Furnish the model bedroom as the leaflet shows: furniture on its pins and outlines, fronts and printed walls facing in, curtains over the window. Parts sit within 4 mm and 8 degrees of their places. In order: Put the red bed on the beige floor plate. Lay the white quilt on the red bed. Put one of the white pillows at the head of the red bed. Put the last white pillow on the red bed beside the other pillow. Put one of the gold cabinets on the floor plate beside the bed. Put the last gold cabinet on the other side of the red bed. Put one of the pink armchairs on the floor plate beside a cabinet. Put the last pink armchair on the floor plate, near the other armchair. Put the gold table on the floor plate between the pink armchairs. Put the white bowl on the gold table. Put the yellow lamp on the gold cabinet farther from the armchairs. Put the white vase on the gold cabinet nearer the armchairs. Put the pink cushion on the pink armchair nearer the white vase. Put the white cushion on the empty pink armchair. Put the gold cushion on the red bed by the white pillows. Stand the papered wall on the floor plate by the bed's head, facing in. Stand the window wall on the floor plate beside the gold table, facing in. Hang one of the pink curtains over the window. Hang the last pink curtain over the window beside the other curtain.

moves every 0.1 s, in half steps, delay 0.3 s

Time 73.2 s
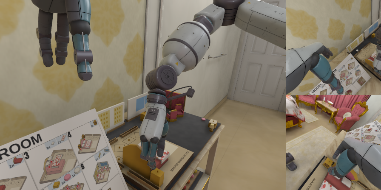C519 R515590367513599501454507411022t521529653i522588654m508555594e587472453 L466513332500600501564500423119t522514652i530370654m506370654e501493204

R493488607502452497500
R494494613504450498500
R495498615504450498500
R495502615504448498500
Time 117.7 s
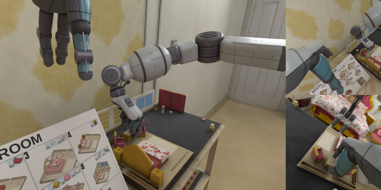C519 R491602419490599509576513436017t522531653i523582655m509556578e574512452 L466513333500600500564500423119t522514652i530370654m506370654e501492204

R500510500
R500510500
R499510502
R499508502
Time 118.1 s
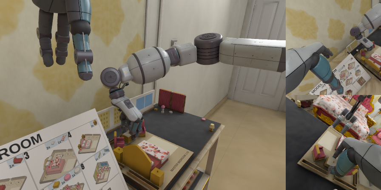C519 R491604419491599507578512439017t522531653i523582655m509556578e574513452 L466513333500600500564500423119t522514652i530370654m506370654e501492204

R500504500
R500500500
hold
hold
hold
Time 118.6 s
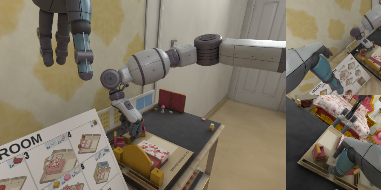C519 R491606419491599507578512439017t522531653i523582655m509556578e573515451 L466513333500600500564500423119t522514652i530370654m506370654e501492204

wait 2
Rt501510498i502490498
Rt500502500i500498500
Rt500499500i500501500
hold
Rt500499500i500501500
hold
Rt500496500i499504500
Rt500494500i499507500m500499506
Rt500496500i499506499m500499507
Rt500499500i500502500m500500507
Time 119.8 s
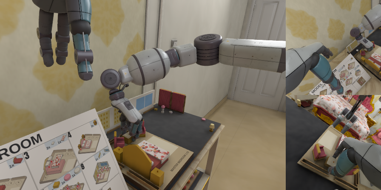C519 R491606419491599507578512439021t522529653i523585655m509556578e573514451 L466513333500600500564500423119t522514652i530370654m506370654e501492204

Rt500501500m499500508
Rm499500507
R500492500m500500506
R498470499
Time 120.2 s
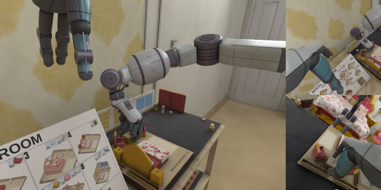C519 R491606419491599507578512439028t522524653i522591655m509555585e573514451 L466513333500600500564500423119t522514652i530370654m506370654e501492204

R493446500499508497500t499503500i500497500
R483428501498522496500t500503500i500496499
R471430502496540495500t500501500i500498500
R460442502493556496500t500501500i500498500
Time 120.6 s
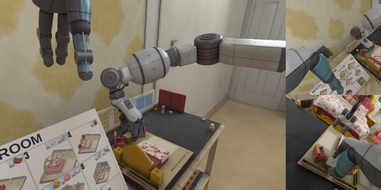C519 R490603419491599507578512439027t522525653i522590655m509555592e574513452 L466513333500600500564500423119t522514652i530370654m506370654e501492204

R452464502491568495500t500506499i501493499m500500499
R449482504491572495500t499500500i500499500m500500501
R449494504490572497500t500500501
R450500503489572498500t500498500e513510513
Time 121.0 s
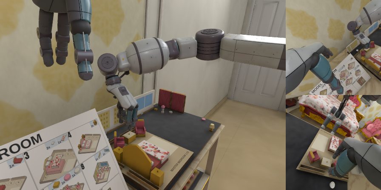C519 R485590419495600507560508421023t521528653i522588655m509555592e573509451 L466513333500600500564500423119t522514652i530370654m506370654e501492204

R451510504490572501500i500502500
R451526504491574504500
R456546504491568504500
R466566503491554504500
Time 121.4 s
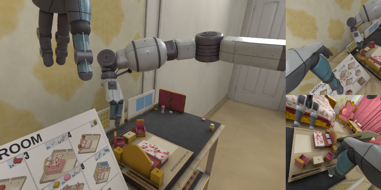C519 R475587419502600501515501401021t521529654i522586655m509555593e574511452 L466513333500600500564500423119t522514652i530370654m506370654e501492204

R477574503494538506500
R488574500497522505500
R494558499
R498534499
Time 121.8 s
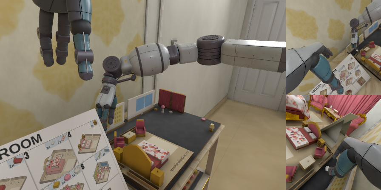C519 R466595420501600495470496405022t521529653i523587655m509555593e578516455 L466513333500600500564500423119t522514652i530370654m506370654e501492204

hold
hold
hold
R501512498500502500500
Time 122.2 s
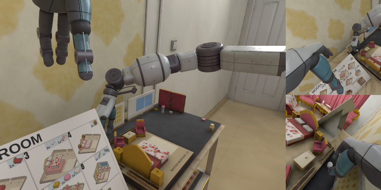C519 R464606420499600494461494408022t521529653i523587655m509555593e579523456 L466513333500600500564500423119t522514652i530370654m506370654e501492204

R502524497
R501530498
R500526500499500502500
R500516500
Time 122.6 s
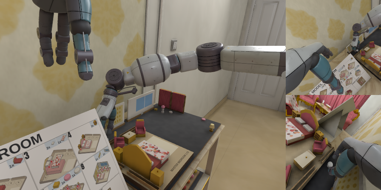C519 R464607420498600494460494408022t521529653i523587655m509555593e579523456 L466513333500600500564500423119t522514652i530370654m506370654e501492204

hold
hold
Rt500501501i500498500
Rt500504500i500495500
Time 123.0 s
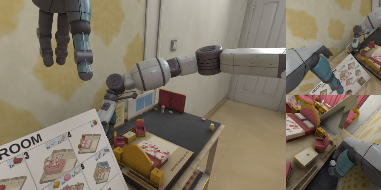C519 R465612419498600493460493409022t521529653i523587655m509555593e579526456 L466513333500600500564500423119t522514652i530370654m506370654e501492204

Rt500504500
Rt500505500i500495500
Rt500505500i500495500
Ri501495500
Rt500505500i501495500
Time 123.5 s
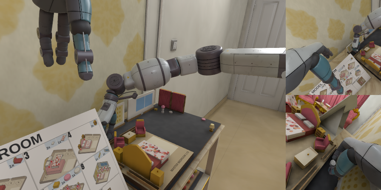C519 R465612420498600494460493409018t521531653i523583655m509555593e579526456 L466513333500600500564500423119t522514652i530370654m506370654e501492204

Rt500505500i501495500
Rt500506500i500495500
Rt500502500i500499500
Rt501507498i501494498m500500498
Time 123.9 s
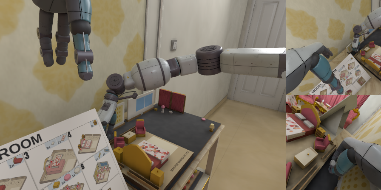C519 R465612420498600494460493409012t521534654i524577655m509555593e579526456 L466513333500600500564500423119t522514652i530370654m506370654e501492204

Rt501512496i502489496m500499496
Rt501516495i502486495
Rm500500496
Rt502515496i502487496m500500496
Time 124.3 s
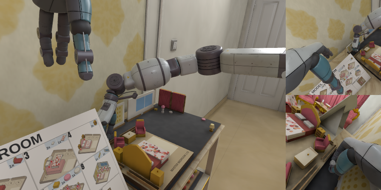C519 R465612419498600494460493409009t521535654i524575655m509555592e579526456 L466513333500600500564500423119t522514652i530370654m506370654e501492204

Rm500500496
Rm500500496
hold
R502488501m500500496
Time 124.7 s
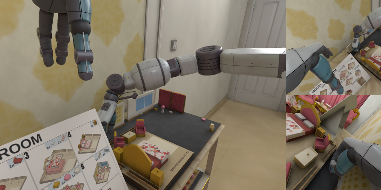C519 R465612419498600493460493409008t521536653i524575654m509554587e579526456 L466513333500600500564500423119t522514652i530370654m506370654e501492204

R502464501
R509438501m500500496
R523422500
R547426500
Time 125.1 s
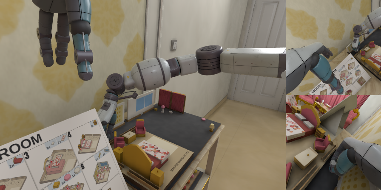C519 R465611419498600493460493409008t521536653i524575655m509554583e579526456 L466513333500600500564500423119t522514652i530370654m506370654e501492204

R568436498m500501498
R587458498
R598480500e581458548
R584508499499500497500e565480536
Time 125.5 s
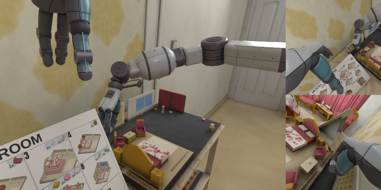C519 R471596419497600494460493409008t521537653i524575655m509555580e585516461 L466513333500600501564500423119t522514652i530370654m506370654e501492204

R554530499e539502521
R527538497
R507522500
hold
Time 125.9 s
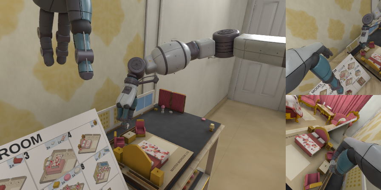C519 R488593419497600494459494409008t521537653i524575655m509555578e600508470 L467513333500600501564500423119t522514652i530370654m506370654e501492204

hold
hold
hold
R499506502
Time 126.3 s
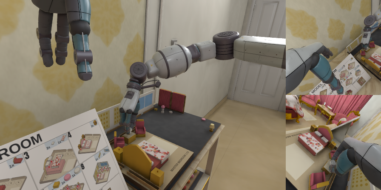C519 R490597419498600494460494409008t521537653i524575655m509555578e602510471 L466514333500600500564500423119t522514652i530370654m506370654e501492204

R499510502
R501512503
R502510501
R500510500
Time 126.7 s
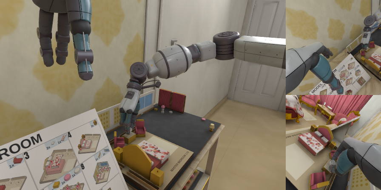C519 R490598419498600494460494409008t521537653i524575655m509555578e602510471 L466513333500600500564500423119t522514652i530370654m506370654e501492204

R500510500
hold
R500500500
hold
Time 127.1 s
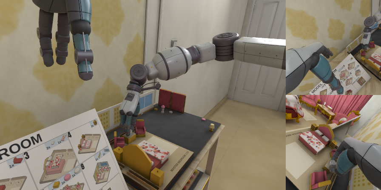C519 R490600419498600494460494409008t521537653i524575655m509555578e602512471 L466513333500600500564500423119t522514652i530370654m506370654e501492204

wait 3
Rt504514497
Rt503513497i501488496
R500500500499500502500t501506499i500495499
Rt499500500i501500500
Rt499500500i500501500
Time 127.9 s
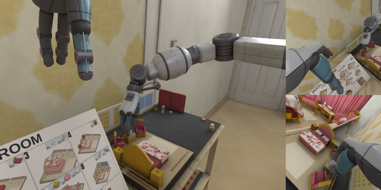C519 R490600419498600494460494409008t521537653i524575655m509555578e602512471 L466513333500600500564500423119t522514652i530370654m506370654e501492204

Rt499499500
Rt500499500i500500499
Rt500498500i500501500
Rt500494500i499506500m500499502
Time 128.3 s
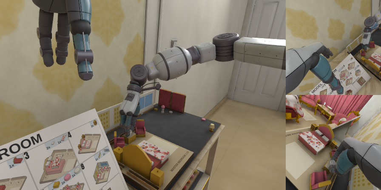C519 R490600419498600494460493409010t521536653i524577655m509555578e602512471 L466513333500600500564500423119t522514652i530370654m506370654e501492204

Rt501494500i499508500m500499507
Ri499506500m500498509
Rt501500500m500499509
R503484502t500502500m499500507
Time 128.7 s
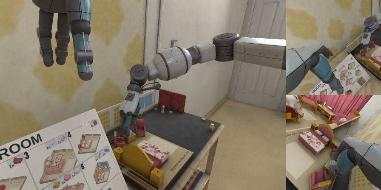C519 R490600419498600494460493409013t520533653i524579655m509555579e602512471 L466513333500600500564500423119t522514652i530370654m506370654e501492204

R508460502500498500500t500501500i500501500m500500503
R527442509500496500500t500499500i500502500m500500503
R551444516500492500500m500501502
R577458527500488500500
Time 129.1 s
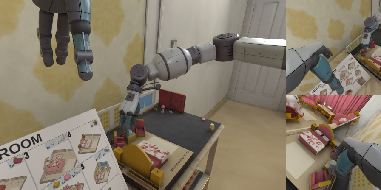C519 R491599419498600493460493409019t521530653i523585655m509553589e602512472 L466513333500600500564500423119t522514652i530370654m506370654e501492204

R591472531500486500500
R602488532498486499500m500500501
R605498534499484497500
R609502536499484497500
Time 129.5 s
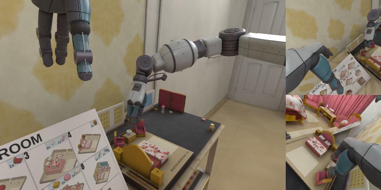C519 R500589422497600494464493407021t521529653i523587655m509554592e612505475 L466513333500600501564500423119t522514652i530370654m506370654e501492204

R610504537499484497500
R611504536499484497500e593496515
R611504536499484497500e589496511
R610504535499484497500e593500508
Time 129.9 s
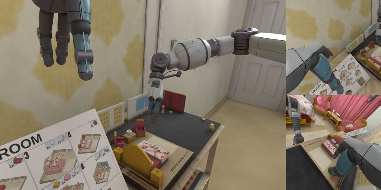C519 R521587429498600494474493404021t521529653i523587655m509554593e630505481 L466513333500600501564500423119t522514652i530370654m506370654e501492204

R610506535499484497500e590502504
R611506536499482497500e592502501
R610502537501482498500e593498497
R611506536499484497500e587504494
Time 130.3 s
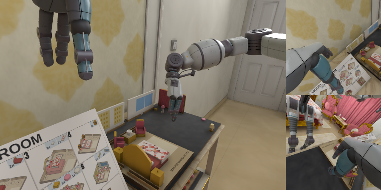C519 R543588436498600494485493401021t521529653i523587655m509554593e649505483 L466513333500600501564500423119t522514652i530370654m506370654e501492204

R610506535499484497500e589504490
R607510535499484497500e584506487
R602514535501484498500
R596526531499486497500
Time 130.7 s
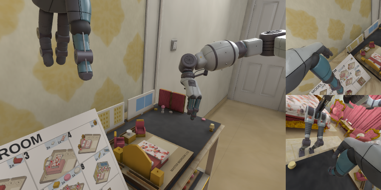C519 R565589443498600494496493400021t521529653i523587655m509554593e669505483 L466513333500600501564500423119t522514652i530370654m506370654e501492204

R585538525499488497500
R562548520499490497500
R539554513
R519544507502496497500
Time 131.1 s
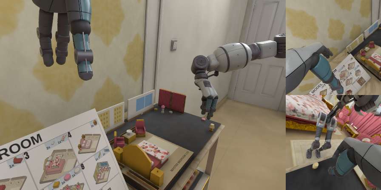C519 R586591450499600493507493400021t521529653i523587655m509554593e686507480 L466513333500600501564500423119t522514652i530370654m506370654e501492204

hold
R500504500
hold
hold
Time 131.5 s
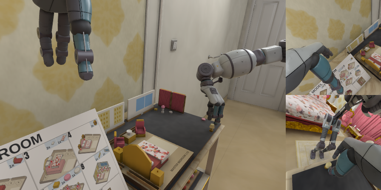C519 R595601453500600493511493401021t521529653i523587655m509554593e692511478 L466513333500600500564500423119t522514652i530370654m506370654e501492204

R501514498498502499500e492498502
R500526496
R500532496
R500530500
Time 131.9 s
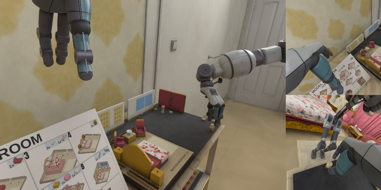C519 R595601453501600494512494401021t521529653i523587655m509554593e691511478 L466513333500600500564500423119t522514652i530370654m506370654e501492204

R502520501
hold
hold
Rt500502500i500498500
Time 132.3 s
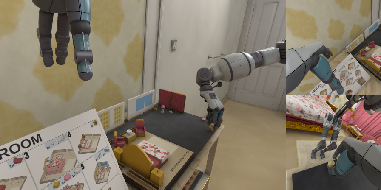C519 R596607453501600493511493401021t521529653i523587655m509554593e689513479 L466513333500600500564500423119t522514652i530370654m506370654e501492204

Rt500505500i500495500
Rt500505500
Rt500505500i500495500
Rt500504500i501495500
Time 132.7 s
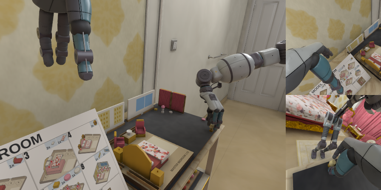C519 R596608453501600493511493401020t521530653i523586655m509554593e689513479 L466513333500600500564500423119t522514652i530370654m506370654e501492204

Rt500504500i501495500
Rt500504500i501495500
Rt500499500i500498500
Rt500504499i500495499m500500499
